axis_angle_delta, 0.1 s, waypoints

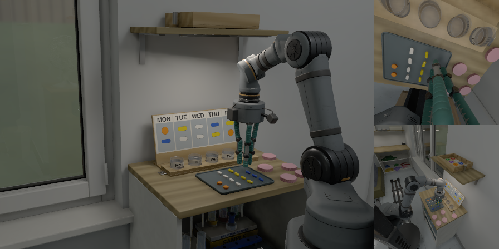R 298 -400 844, 0 0 -100, 26 -97 0, 21. Base. Camera 183 742 1253, 26 -93 -25, -96 -27 2

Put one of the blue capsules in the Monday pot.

position: -0.6 0.3 -1.5; rotation: -0.15 0.87 -0.46 0.3
base: 0.0 0.0 0.1
